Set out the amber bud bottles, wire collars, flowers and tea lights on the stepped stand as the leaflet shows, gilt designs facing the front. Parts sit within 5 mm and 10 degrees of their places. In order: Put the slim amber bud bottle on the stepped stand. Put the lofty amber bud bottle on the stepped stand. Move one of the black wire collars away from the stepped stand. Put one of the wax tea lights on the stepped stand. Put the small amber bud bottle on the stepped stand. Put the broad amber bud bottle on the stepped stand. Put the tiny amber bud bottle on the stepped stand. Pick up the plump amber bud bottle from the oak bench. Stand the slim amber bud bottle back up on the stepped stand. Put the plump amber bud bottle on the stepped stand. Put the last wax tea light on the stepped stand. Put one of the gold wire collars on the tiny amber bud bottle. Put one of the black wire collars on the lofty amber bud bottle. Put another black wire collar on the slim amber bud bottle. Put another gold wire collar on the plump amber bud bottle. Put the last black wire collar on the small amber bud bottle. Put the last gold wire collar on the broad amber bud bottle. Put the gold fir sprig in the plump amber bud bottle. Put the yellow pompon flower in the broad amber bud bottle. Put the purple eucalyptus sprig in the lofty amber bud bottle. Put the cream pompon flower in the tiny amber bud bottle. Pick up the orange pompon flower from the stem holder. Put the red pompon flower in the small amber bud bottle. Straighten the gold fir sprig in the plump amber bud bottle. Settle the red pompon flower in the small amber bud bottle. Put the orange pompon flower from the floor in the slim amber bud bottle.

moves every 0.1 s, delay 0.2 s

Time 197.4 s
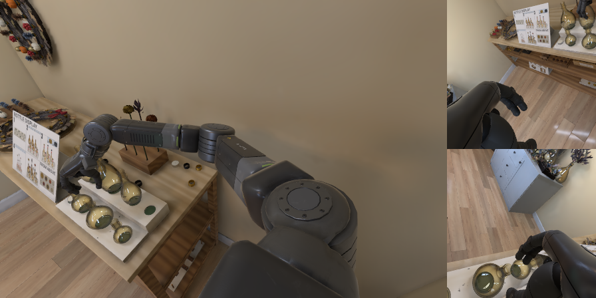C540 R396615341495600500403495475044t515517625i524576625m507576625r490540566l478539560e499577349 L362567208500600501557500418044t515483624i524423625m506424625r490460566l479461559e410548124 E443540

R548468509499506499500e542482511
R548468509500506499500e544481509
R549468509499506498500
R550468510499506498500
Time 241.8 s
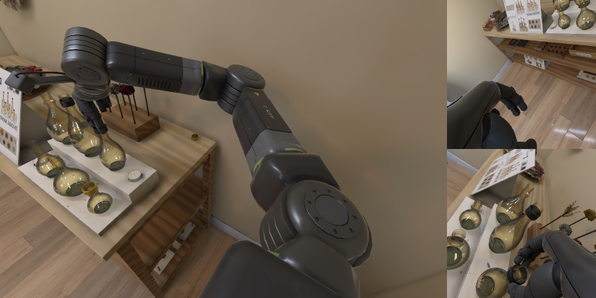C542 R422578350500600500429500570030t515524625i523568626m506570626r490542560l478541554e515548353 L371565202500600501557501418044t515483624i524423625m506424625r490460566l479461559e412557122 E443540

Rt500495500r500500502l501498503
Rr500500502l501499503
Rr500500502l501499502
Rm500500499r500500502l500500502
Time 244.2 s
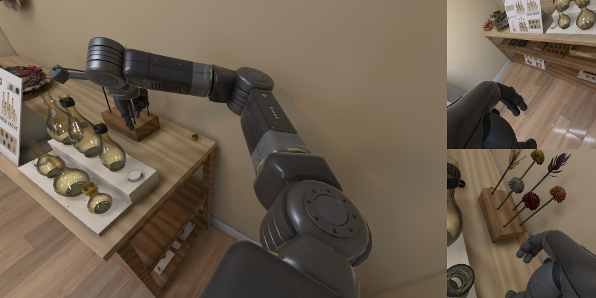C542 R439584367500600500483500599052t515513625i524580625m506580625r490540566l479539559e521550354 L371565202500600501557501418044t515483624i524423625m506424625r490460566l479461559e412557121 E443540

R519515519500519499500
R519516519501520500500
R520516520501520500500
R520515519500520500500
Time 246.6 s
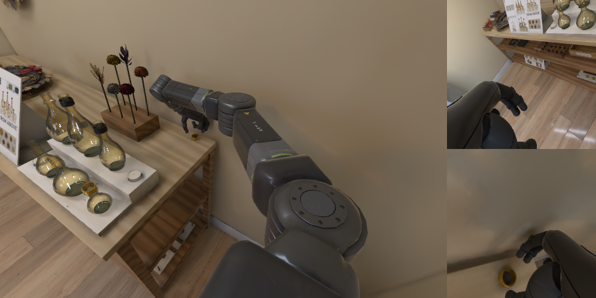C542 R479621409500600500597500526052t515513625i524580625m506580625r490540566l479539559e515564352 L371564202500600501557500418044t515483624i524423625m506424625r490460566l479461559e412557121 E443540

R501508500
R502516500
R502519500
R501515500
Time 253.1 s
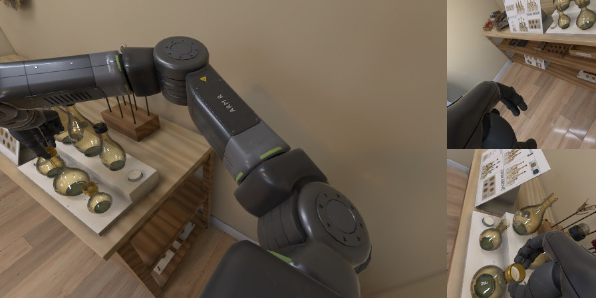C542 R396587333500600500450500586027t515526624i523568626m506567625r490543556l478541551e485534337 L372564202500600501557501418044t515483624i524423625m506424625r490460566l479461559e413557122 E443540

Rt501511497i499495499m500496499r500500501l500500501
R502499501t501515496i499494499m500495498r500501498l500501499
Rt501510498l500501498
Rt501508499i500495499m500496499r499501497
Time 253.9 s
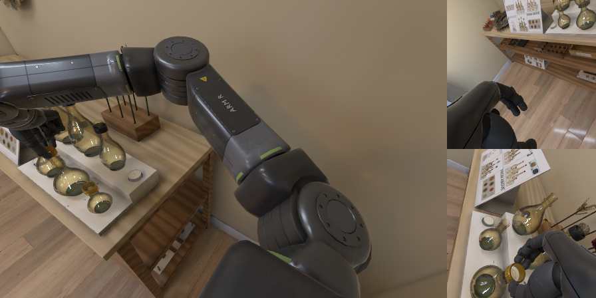C542 R396587333500600500450500586026t516526624i524568625m506567625r490543557l478541552e485534337 L372565202500600501557501418044t515483624i524423625m506424625r490460566l479461559e413557122 E443540

R502505502t500503500i499498500r500499503l501499502
R502511502t501505499i500497500l501499503e501502501
R502515502t501510498i500496499m500497499l500499501
R502514501t501508498r500500499l500501499
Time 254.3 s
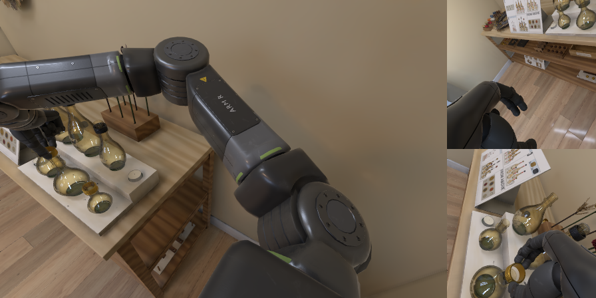C542 R396588334500600500450500586027t515526624i523569625m507567625r490542558l479541552e485534337 L371565202500600501557501418044t515483624i524423625m506424625r490460566l479461559e413557122 E443540

R502514500t501506499l500501499
R501512500500499500500t500504500i499497500m500498500
R501508500t500501500i500499500m500499500r500500501l500499501
Rt500500499i500501500m500501500
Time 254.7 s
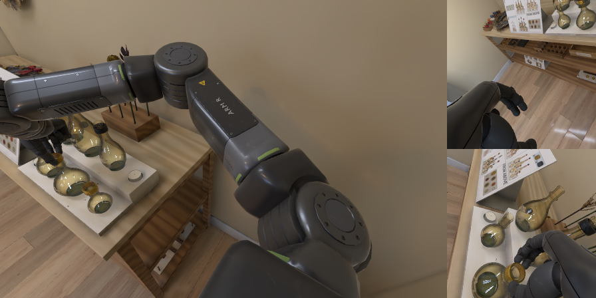C542 R397594334500600500450500586026t515526624i524569625m507567625r490542559l478541553e485536338 L371565202500600501557501418044t515483624i524423625m506424625r490460566l479461559e413557122 E443540

Rt500499500i500502500m500502500
Rt500498500i500502500m500503500
Rt500498500i500503500m500503500
Rt500494500i500505500m500506500r500500501l501500501
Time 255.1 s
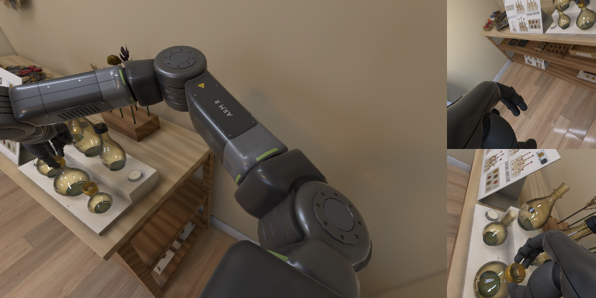C542 R397596334500600500449500586030t515525624i524570626m507569625r490542559l478540554e485538338 L371565202500600501557501418044t515483624i524423625m506424625r490460566l479461559e413557122 E443540

Rt500494500i500505500m500506500r500499503l501499502
Rt500495500r500499505l501499504
Rl500499504
Rr500499503l500500503
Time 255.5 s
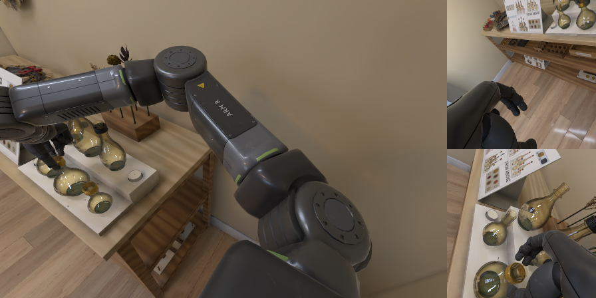C542 R397596334500600500449500586041t515519625i524575626m507575625r490541561l479539555e485538338 L371565202500600501557501418044t515483624i524423625m506424625r490460566l479461559e413557122 E443540

Rr500500502
hold
Rr500500501l501500501
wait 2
R502488501 L502487501
R502475501 L502474501
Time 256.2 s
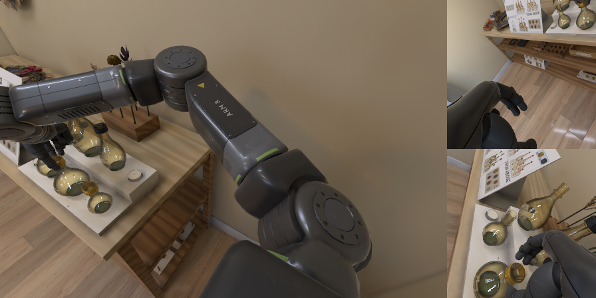C542 R397596334500600500449500586043t515518624i524576626m507576625r490540566l479539560e485538338 L371565202500600501557501418044t515483624i524423625m506424625r490460566l479461559e413557122 E443540

R506463502500499500500 L502460502500501500500
R514459503500497500500e516479503 L502452503
R528458505500493500500 L503447506500502500500
R540462507500489500500 L505446508499503500500e480476531
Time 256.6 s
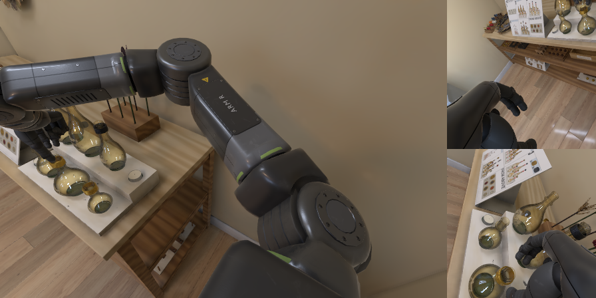C542 R398586334500600500448500586043t515518624i524576626m507576625r490540566l479539560e486534338 L372554202500600501556501417044t515483624i524423625m506424625r490460566l479461559e409556127 E443540

R548465509499487500500 L505446509499503500500e487465525
R550466510499487500500e531495512 L505450508499502501500e494461519
R549466509500487500500e552496515 L504461506e499468513
R548466509500486500500e553496511 L502473504500501500500e501476508
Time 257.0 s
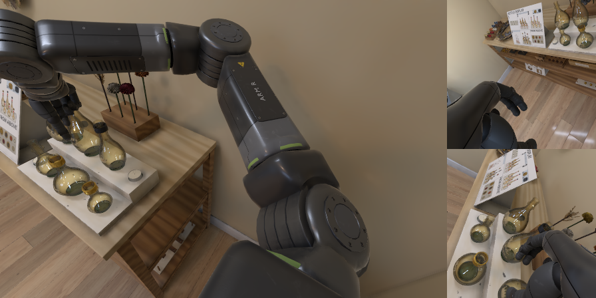C542 R414571337500600500436500577043t515518624i524576626m507576625r490540566l479539560e503527344 L373532205501600500553500415044t515483624i524423625m506424625r490460566l479461559e400546139 E443540

R548467509499486500500 L502486502e501487504
R548467509499486499500
R549466509500486499500
R549466509500487499500
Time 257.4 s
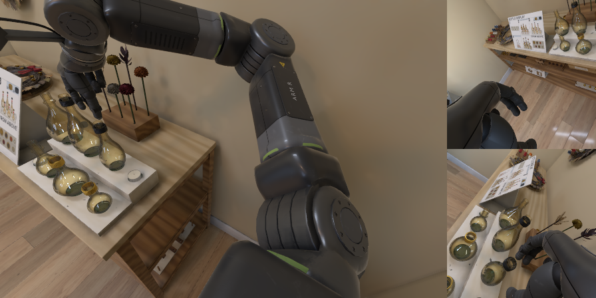C542 R433557341499600500423500563043t515518624i524576626m507576625r490540566l479539560e523526349 L373523207501600500552500415044t515483624i524423625m506424625r490460566l479461559e400536143 E443540

R549466509500487500500 L501499499
R548465509500487500500
R548466508500487499500
R547466509500487499500
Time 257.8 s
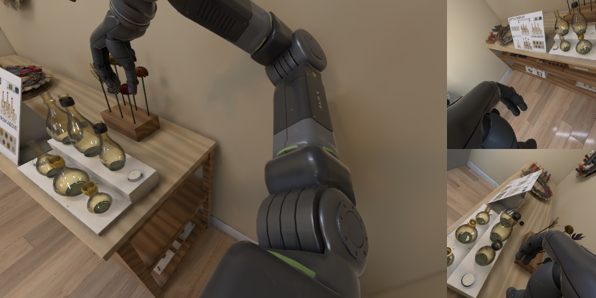C542 R452544344499600500412499547043t515518624i524576626m507576625r490540566l479539560e541530350 L373523207501600500552500415044t515483624i524423625m506424625r490460566l479461559e400536143 E443540

R547466509499486499500 L500499500
R547466509499486500500
R547467508500487500500e516499495
R544469508500488499500
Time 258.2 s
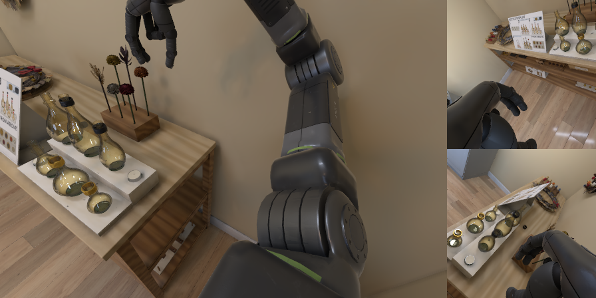C542 R471530348500600500405500530043t515518624i524576626m507576625r490540566l479539560e552533349 L373523207501600500552500415044t515483624i524423625m506424625r490460566l479461559e399536143 E443540

R536474506500490499500
R525482505500493499500
R513490503
hold
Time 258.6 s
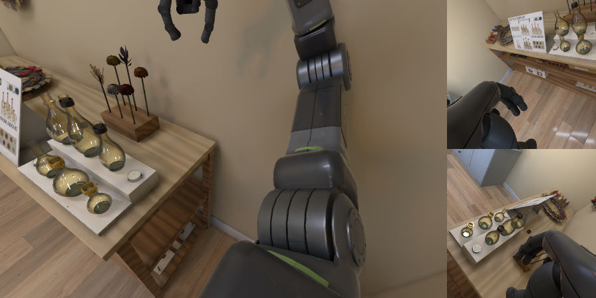C542 R488519351499600500401499514043t515518624i524576626m507576625r490540566l479539560e557533347 L373523207500600500552500415044t515483624i524423625m506424625r490460566l479461559e399536143 E443540

hold
R499499499500500500500
hold
hold
hold
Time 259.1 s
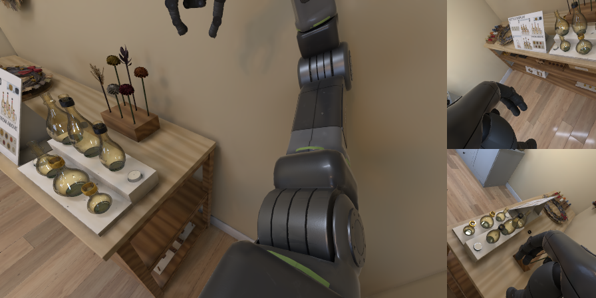C542 R490518352500600500401500513043t515518624i524576626m507576625r490540566l479539560e557532347 L373523207501600500552500415044t515483624i524423625m506424625r490460566l479461559e399536143 E443540

R499500499 L501499499
L501499498
R499499499
hold
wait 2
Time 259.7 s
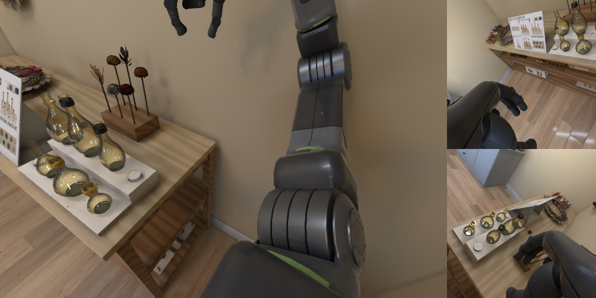C542 R489518351500600500401500513043t515518624i524576626m507576625r490540566l479539560e557532347 L373523206500600500552500415044t515483624i524423625m506424625r490460566l479461559e399536143 E443540

R500500500 L500500500
hold
Re504497499 Le502498497
R500500499e507495498 Le503496494
Re509494498 L500500499e504494492
Re509494498 Le505494491
Re509493498 Le506492490
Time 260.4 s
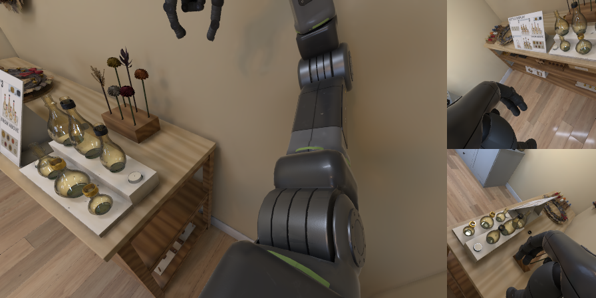C542 R489520352500600500401500513043t515518624i524576626m507576625r490540566l479539560e558533347 L372524207500600500552500415044t515483624i524423625m506424625r490460566l479461559e399537142 E443540

Re510492498 Le506491490
Re512490497 Le507490489
Re513490497 Le507488488
Re512489496 Le508487487
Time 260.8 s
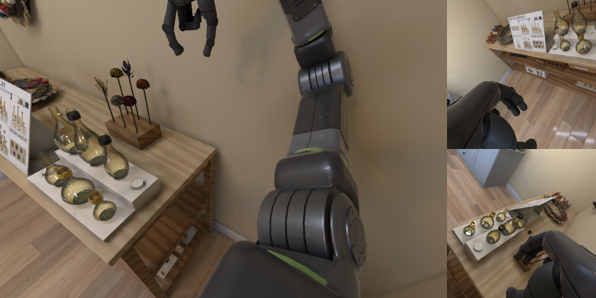C541 R486527353500600500401500513043t515518624i524576626m507576625r490540566l479539560e559537348 L370531208501600500553500415044t515483624i524423625m506424625r490460566l479461559e399541140 E443540

Re511490497 Le508488489
Re511490497 Le507488489
Re511488496 Le508486489
Re511488496 Le508486489
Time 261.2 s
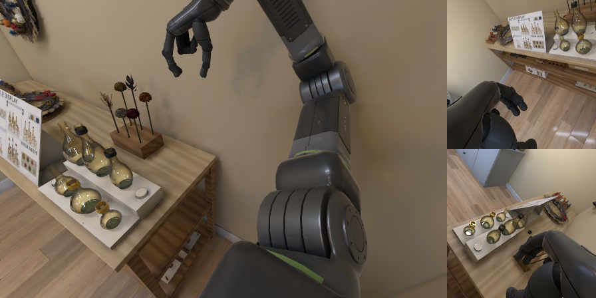C540 R483536355500600500401500512043t515518624i524576626m507576625r490540566l479539560e561542348 L367541210501600500553500415044t515483624i524423625m506424625r490460566l479461559e399546137 E443540

Re510489496 Le507486490
Re509489496 L500499500e507486491
Re509489496 Le506487491
R500499500e508489496 Le506486492
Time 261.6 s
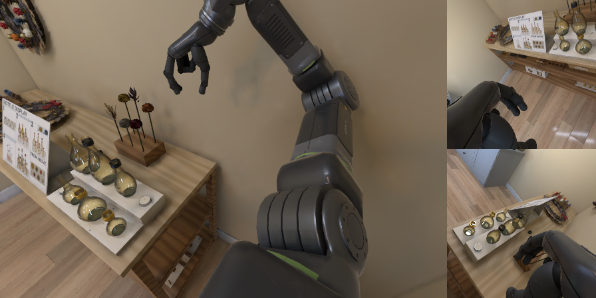C540 R481545356500600500401500512043t515518624i524576626m507576625r490540566l479539560e563547348 L365550211500600500553500415044t515483624i524423625m506424625r490460566l479461559e400549134 E443540

Re508489497 Le506486492
Re506490497 Le505488493
R500499500e505492498 Le504491495
Re503495499
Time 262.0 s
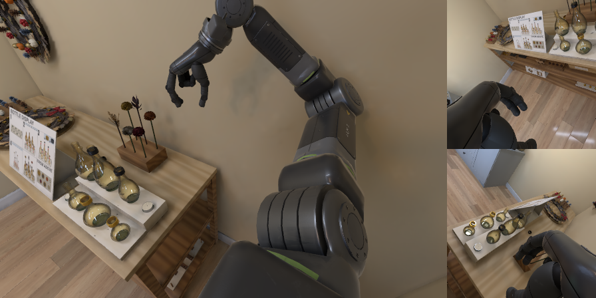C540 R480553357500600500401500512043t515518624i524576626m507576625r490540566l479539560e566550347 L364558212500600500553500415044t515483624i524423625m506424625r490460566l479461559e402552132 E443540

R500498500 L500498500
hold
hold
hold
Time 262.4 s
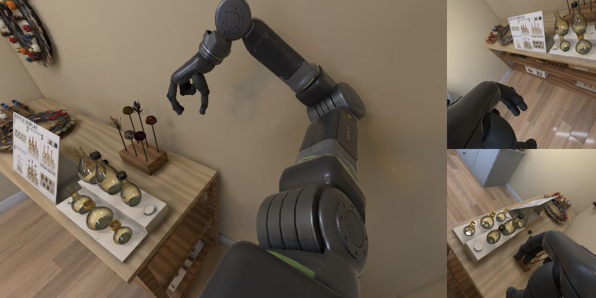C540 R480557357500600500401500512043t515518624i524576626m507576625r490540566l479539560e567552347 L364562212501600500553500415044t515483624i524423625m506424625r490460566l479461559e403553130 E443539

hold
B500502498
B500505495
L499500499 B500508491
B500511488
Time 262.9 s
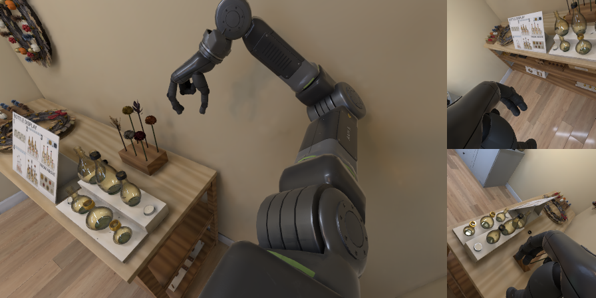C540 R480557357500600500401500512043t515518624i524576626m507576625r490540566l479539560e567552347 L364562212500600500553500415044t515483624i524423625m506424625r490460566l479461559e403553130 E443540

B501515485
B501518481
B501521477
B501525474
